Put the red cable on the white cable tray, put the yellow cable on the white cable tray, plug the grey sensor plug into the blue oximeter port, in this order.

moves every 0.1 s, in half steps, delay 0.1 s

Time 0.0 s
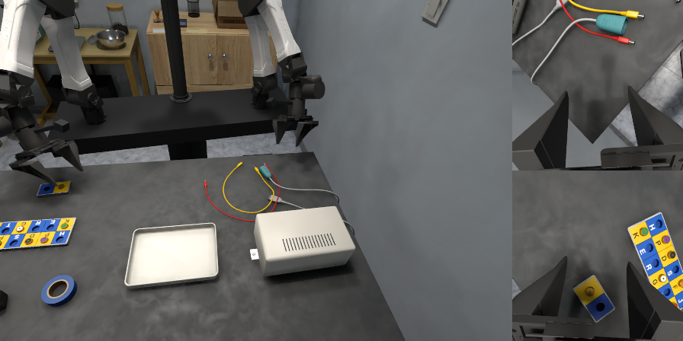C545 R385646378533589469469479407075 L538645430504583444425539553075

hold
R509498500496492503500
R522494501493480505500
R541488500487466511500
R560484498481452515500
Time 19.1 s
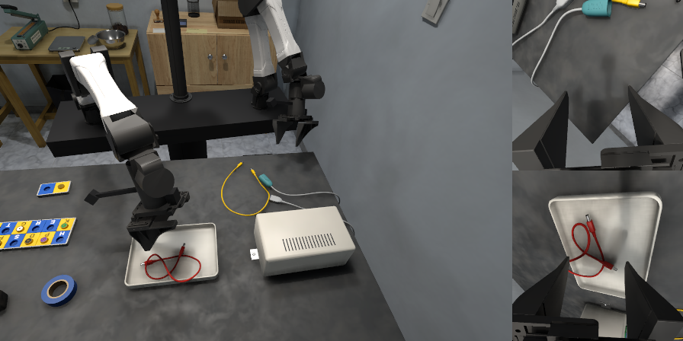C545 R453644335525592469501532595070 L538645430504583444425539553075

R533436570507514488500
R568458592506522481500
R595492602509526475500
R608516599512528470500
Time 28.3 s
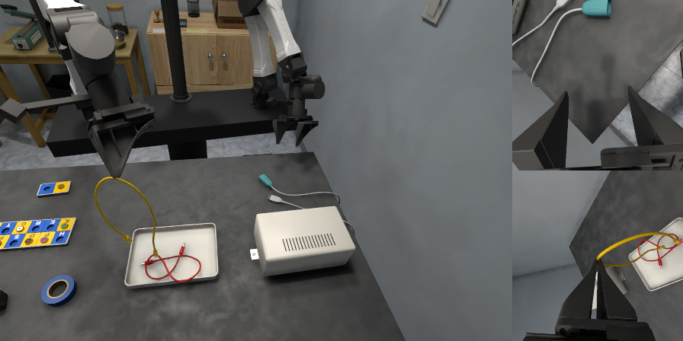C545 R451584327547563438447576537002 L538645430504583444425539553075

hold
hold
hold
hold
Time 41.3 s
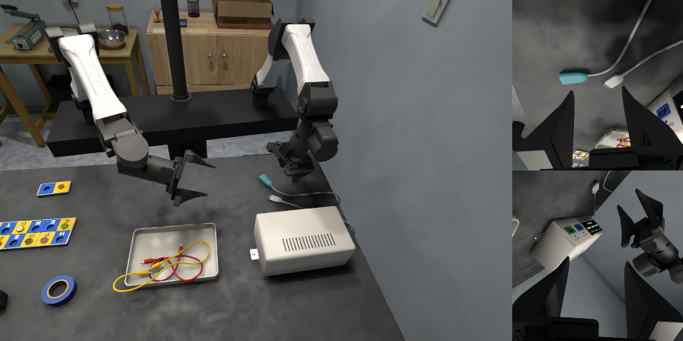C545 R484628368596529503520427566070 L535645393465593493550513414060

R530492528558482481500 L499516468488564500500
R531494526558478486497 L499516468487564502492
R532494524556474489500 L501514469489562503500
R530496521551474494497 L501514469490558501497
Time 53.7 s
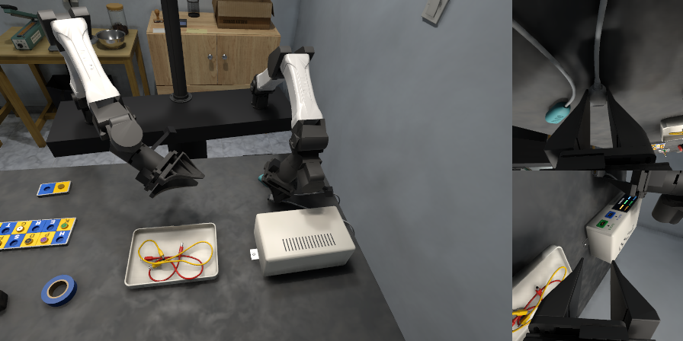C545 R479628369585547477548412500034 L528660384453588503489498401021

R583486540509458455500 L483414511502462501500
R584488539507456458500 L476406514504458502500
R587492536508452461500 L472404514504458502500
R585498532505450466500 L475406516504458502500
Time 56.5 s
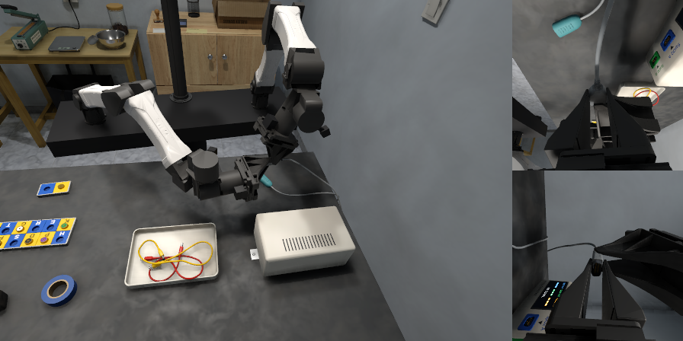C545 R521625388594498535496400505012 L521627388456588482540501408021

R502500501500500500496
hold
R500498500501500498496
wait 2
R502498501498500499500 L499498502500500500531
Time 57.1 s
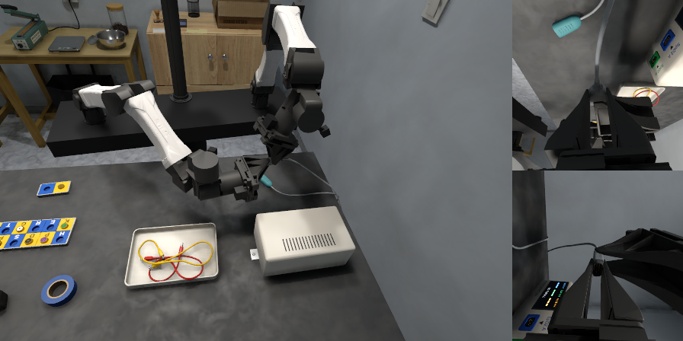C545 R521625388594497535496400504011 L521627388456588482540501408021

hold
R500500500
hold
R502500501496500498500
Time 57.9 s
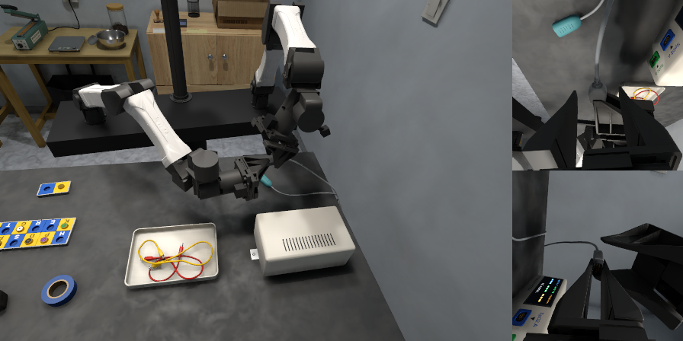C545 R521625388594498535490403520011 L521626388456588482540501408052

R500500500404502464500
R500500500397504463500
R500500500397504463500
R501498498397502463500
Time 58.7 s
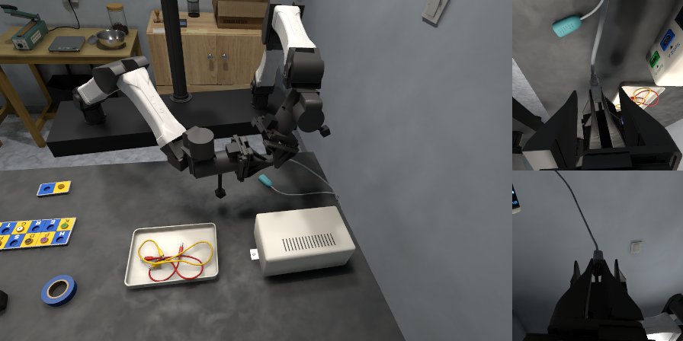C545 R521626388594498535465501594011 L521626388456588482540501408052

R499496497397504463500
R498496499398502461500
R500494500398502461500
R500492500398502461500
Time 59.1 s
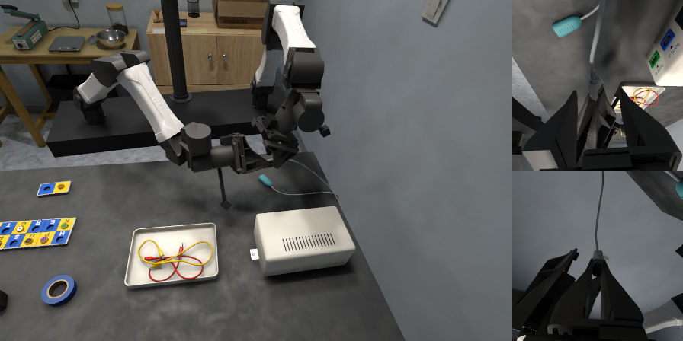C545 R521626388594498535475565572011 L521626388456588482540501408052

R500492500397504463500
R500492500402502463500
R499496502417502469500
R501498503436502475500
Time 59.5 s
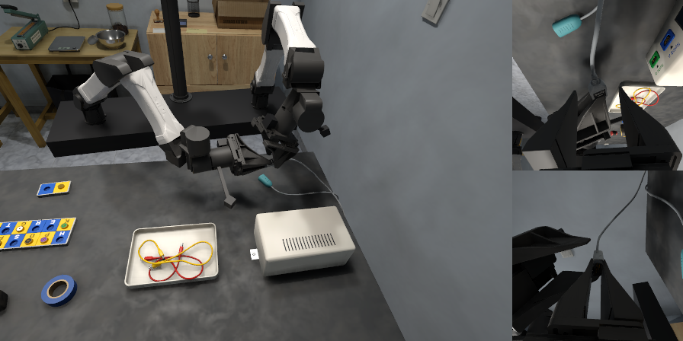C545 R521625388594498535496598518011 L521626388456588482540501408052

R499498502462502486500
R499500502483500493500
hold
hold
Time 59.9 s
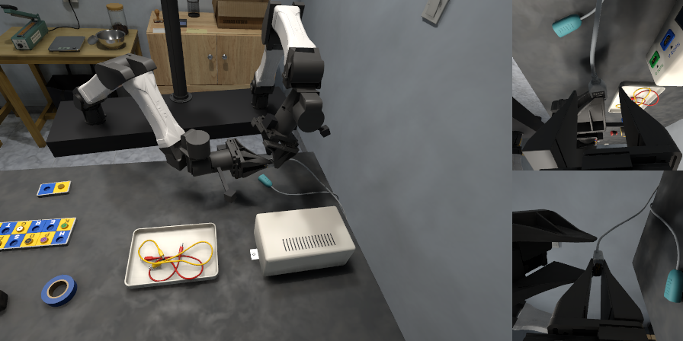C545 R521625388594498535504600496011 L521626388456588482540501408052

hold
L498504499499500511491
L495508497497500519484
L492512498497500523500
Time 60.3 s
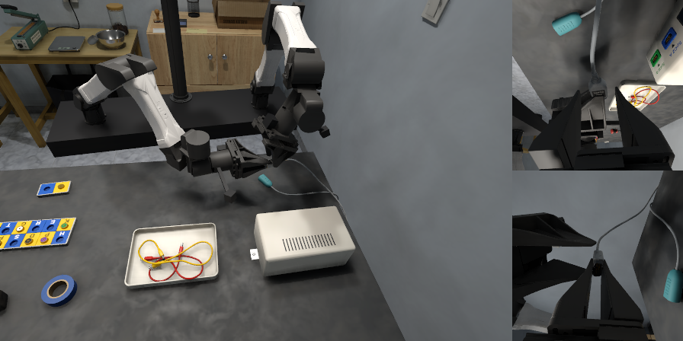C545 R521625388594498535504600496011 L520627388453586481540502408036

L494512499497498519500
L496508498498498512500
hold
L498500499
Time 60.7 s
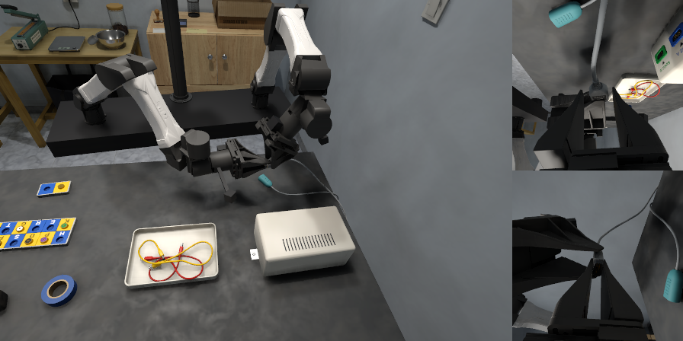C545 R521625388594498535504600496011 L519628388445581479540504409036

L500500500500502500464
hold
L497500501
L497500501499500502500
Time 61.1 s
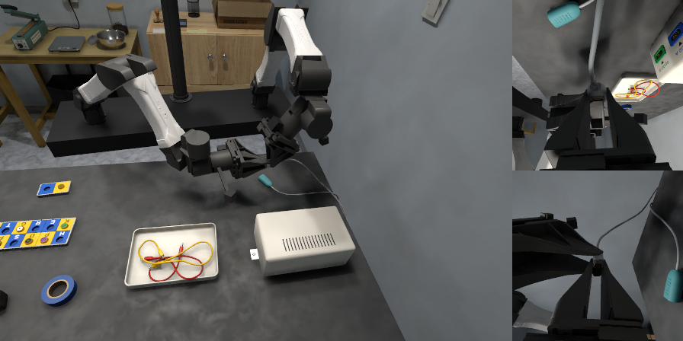C545 R521625388594497535504600496011 L519629388445581479540504408021

L499500502
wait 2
R502496501498500499524
hold
R500498500
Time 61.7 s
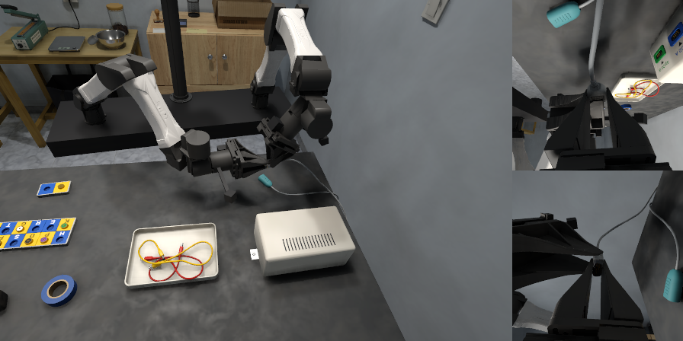C545 R521625388594498535504600496013 L520629388445580479540504408021

hold
R490498497
R470500488
R451502469500504500506 L498502499500494500500
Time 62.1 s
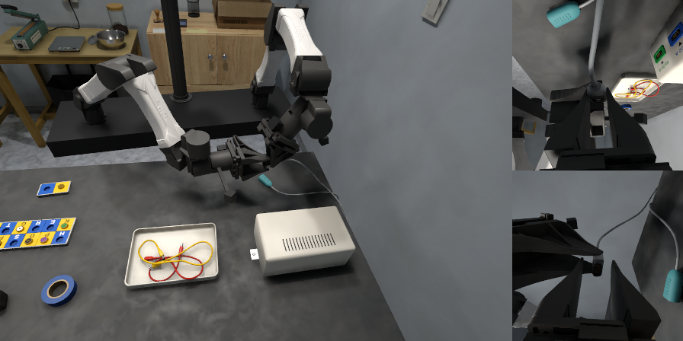C545 R520625388594498534504600496035 L520629388445580479540504408021

R433502439500510500500 L501508494500482500500
R426498419500516500514 L507512488500468500500
R424494409500520500500 L507516483500460500500
R426490405500522500522 L508516481500458500500
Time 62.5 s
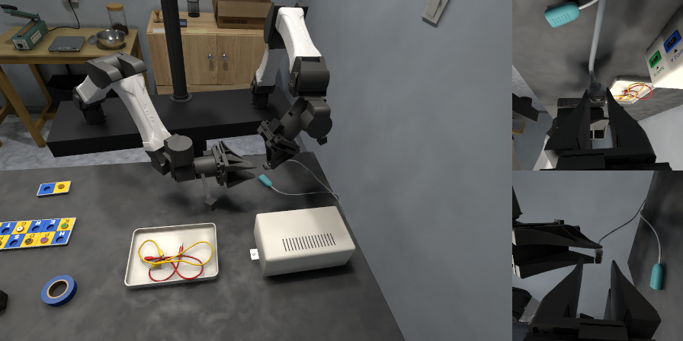C545 R509626378596498529503600496035 L520630387447581474549504413021

R424488404500522500500 L506516481499456502500
R423486399500522500510 L506516481499456502500
R425486395500524500500 L507516483500456500500
R428488397500522500507 L509514484500456500500
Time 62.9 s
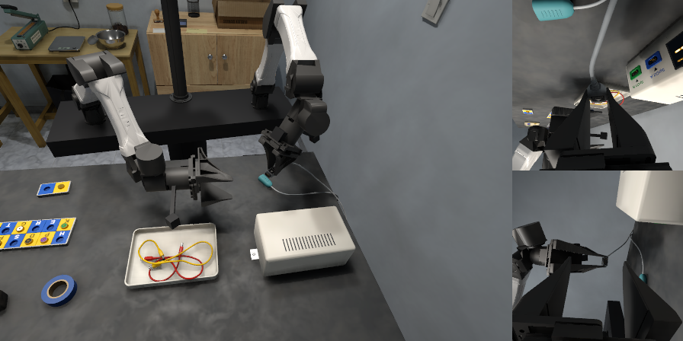C545 R495624360599498515503600495065 L521633383456580460571504430021

R430484403500522500500 L509514484500454500500
R438484416501518498503 L510514482500454500500
R451490435501514498500 L509514484498456499500
R469496456500510500500 L509514484498456499500
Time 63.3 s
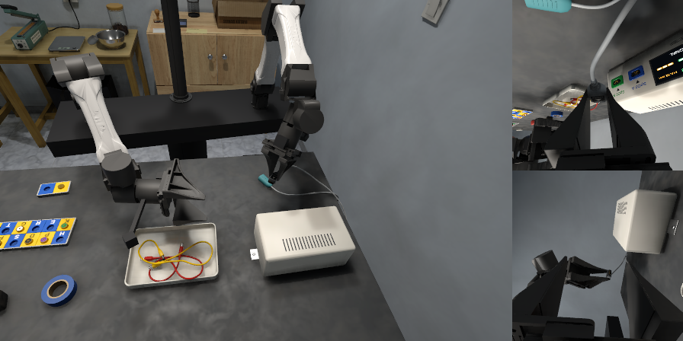C545 R482622342600498501502600495075 L523636380469580449588504453021

R485500478 L507516483500456500500
L507516483500456500500
L509518484500456500500
L510522482500456500500
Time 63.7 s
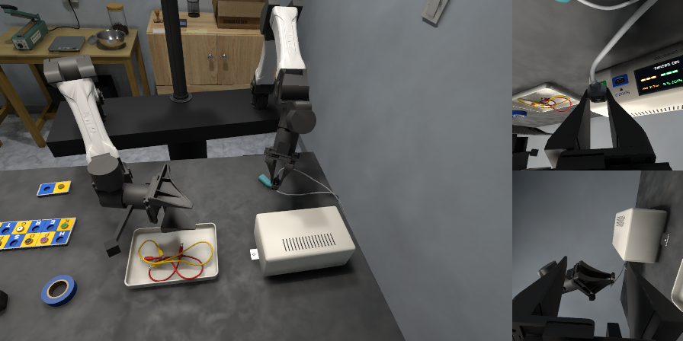C545 R478621337600498497502600494075 L524639377485580442598504480021

L510522478500454500500
L511524472497456501500
L512526466497462501500
L510530460500472500500
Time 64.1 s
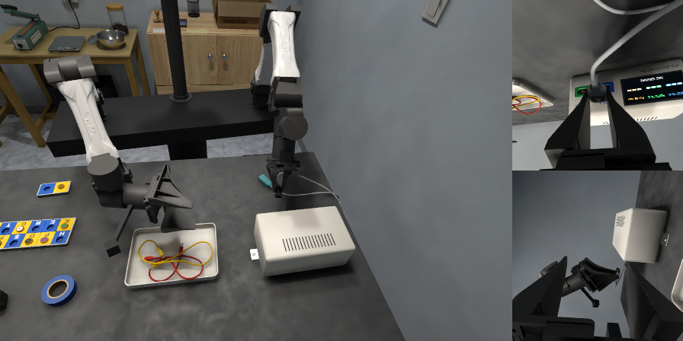C545 R478621337600498497502600495075 L526643374502580440600504509021

L508530461500484500500
L505522471
L502512483
hold
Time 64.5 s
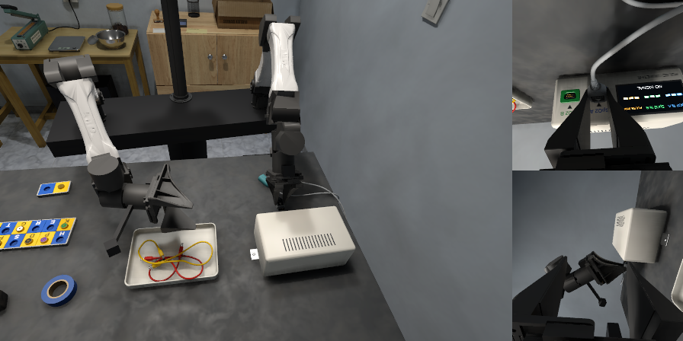C545 R478621337600498497502600495075 L528648367510580441598504521021

hold
hold
L502508492501500498500
L504516489
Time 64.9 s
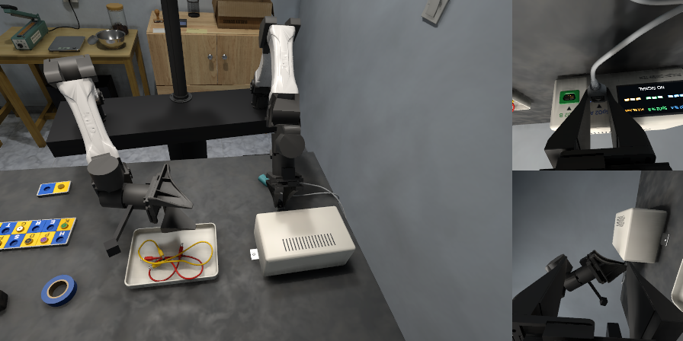C545 R478621337600498497502600495075 L528649366510580441598504521021

L505518487501502498500
L503516486501502498500
L501508485501502498500
L503502486
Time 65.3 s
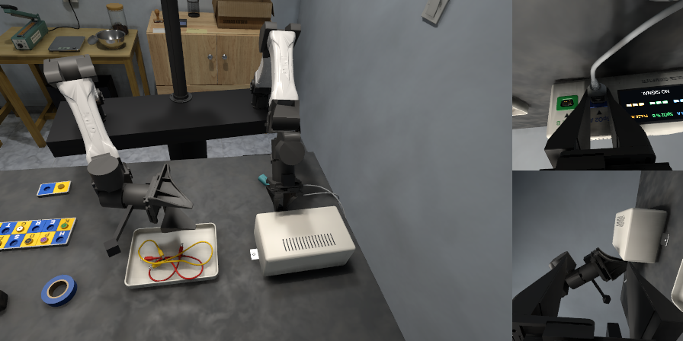C545 R478621337600498497502600495075 L529652364510581442598502520021

L503498486
L500500487
L503500490
hold
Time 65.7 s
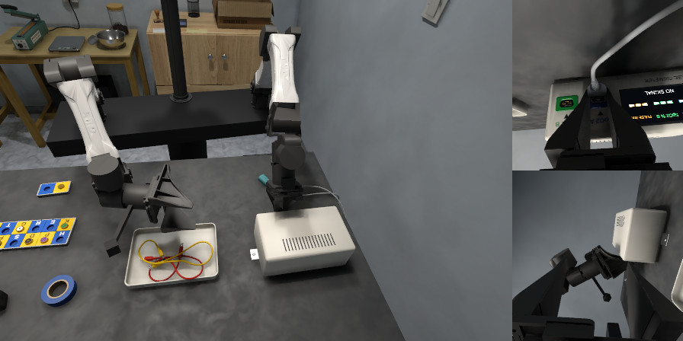C545 R478621337600498497502600495075 L529652362510582443598502520021

hold
L506492476489498496500
L511486463481498497500
L516476450473498495500
L516468436467498494500
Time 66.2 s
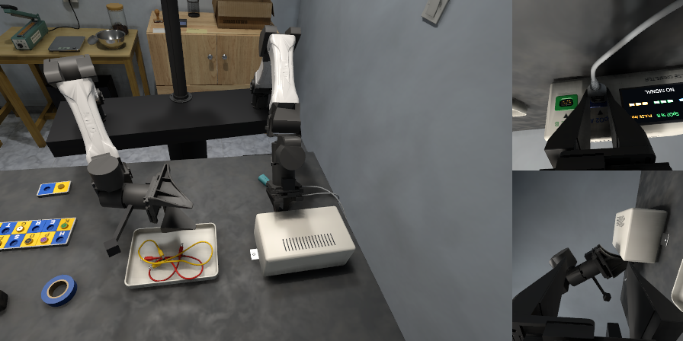C545 R478621337600498497502600495075 L529652362510581443598502520021

L519458424461498492500
L520448409455496491500
L523440399448496490500
L525434391444496490500
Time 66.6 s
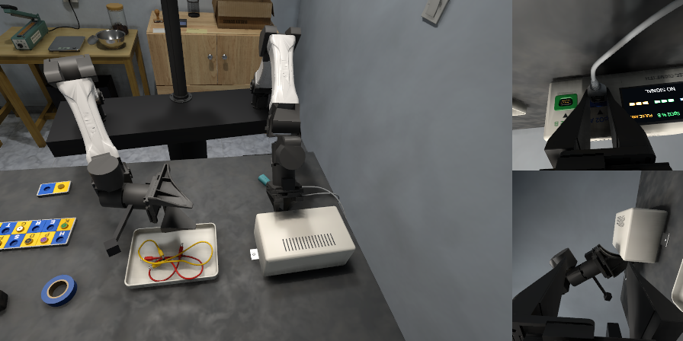C545 R478621337600498497502600495075 L530652361511580441598502520021

L524432393
L524434397
L519444415456498492500
L514458437467498494500
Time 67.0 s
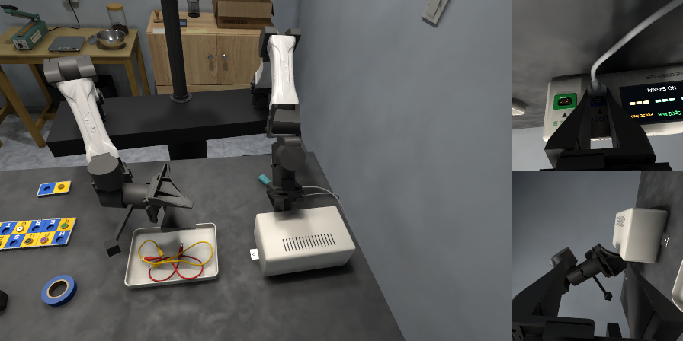C545 R478621337600498497502600495075 L530652360511580441598502520021

L509474462481498497500
L505488487494500499500
L501500507504500500500
L496508520511500501500
L497508523513500500500
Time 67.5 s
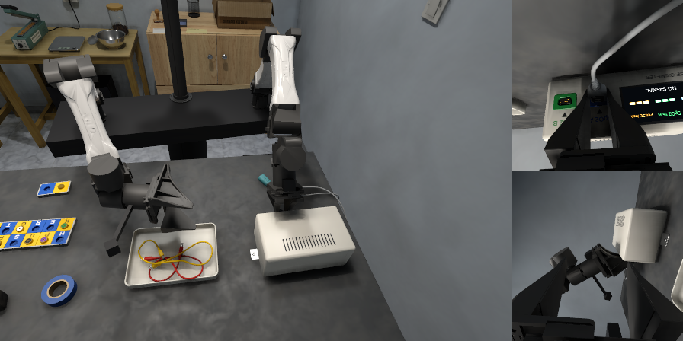C545 R478621337600498497502600495075 L529652361510581442598502520021

hold
hold
L501502510504500500500
L502498501499500497519
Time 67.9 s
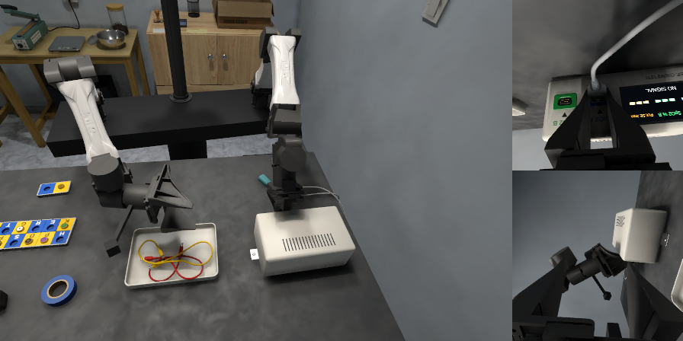C545 R478621337600498497502600495075 L529652361510581443598502519021

L500496500
L502498501
L502498501500500500500
L501496503500500500507
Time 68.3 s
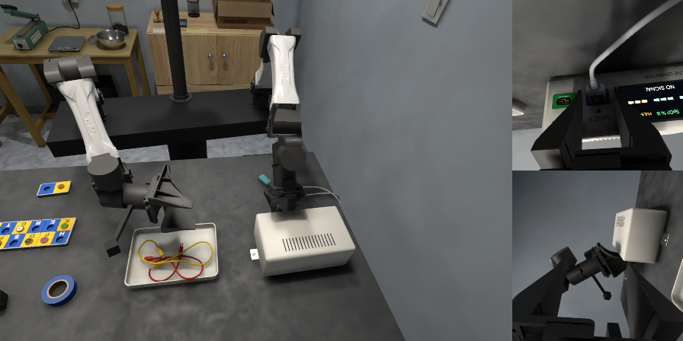C545 R478621337600498497502600495075 L529652361510581442598501520040

L495486513
L493472526500500500508
L490456540503500499500
L488444551506500501509
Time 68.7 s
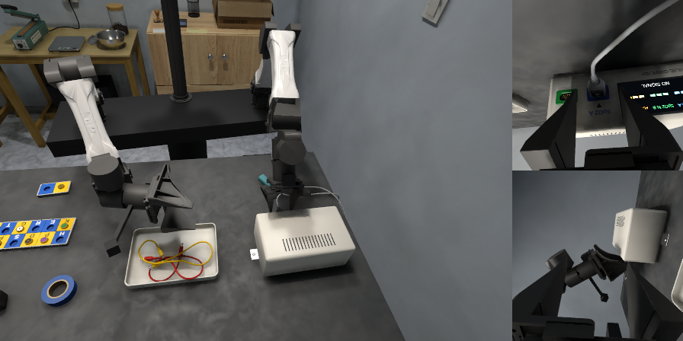C545 R478621337600498497502600495075 L528648364510581442598501519055

L486426563511498504500
L485414569513498505508
L486412568516498504500
L487418561514498503503
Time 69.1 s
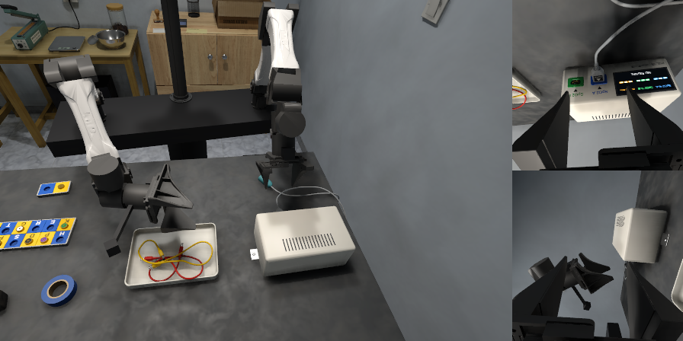C545 R478621337600498497502600495075 L526634375509585448598502520072

L489434549511498504500
L493454537507498504500
L496474520505500503500
hold
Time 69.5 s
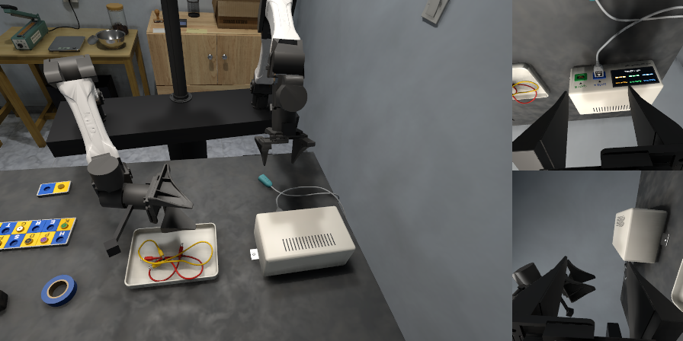C545 R478621337600498497502600495075 L524623383508588454598503521075

L499494502500500500500
hold
hold
hold
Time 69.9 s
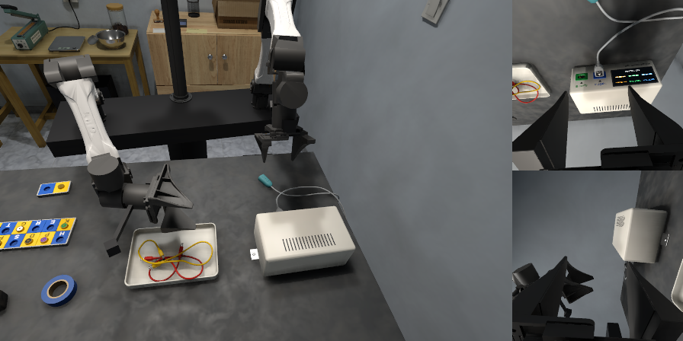C545 R478621337600498497502600495075 L524622384508589454598503521075

hold
hold
hold
hold
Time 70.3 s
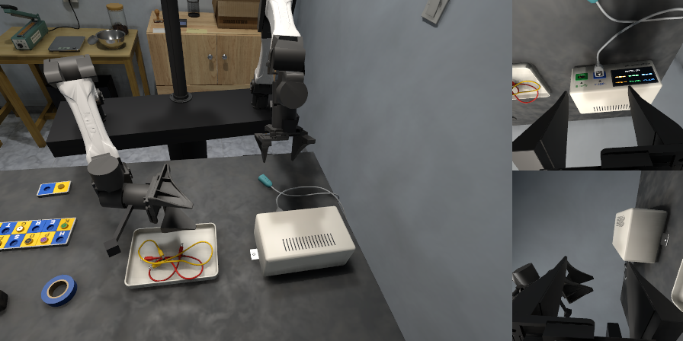C545 R478621337600498497502600495075 L524623384508589454598503521075

hold
hold
hold
hold
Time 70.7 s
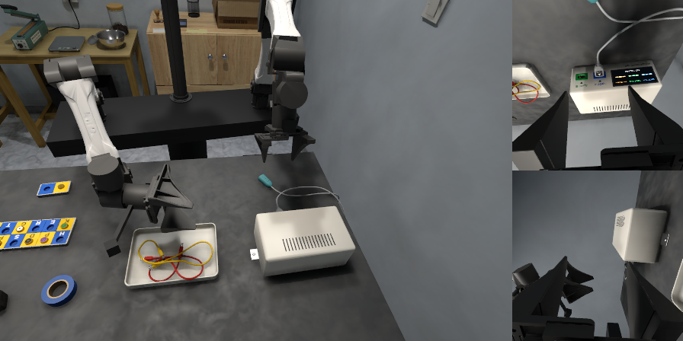C545 R478621337600498497502600495075 L524623384508589454598503521075

done
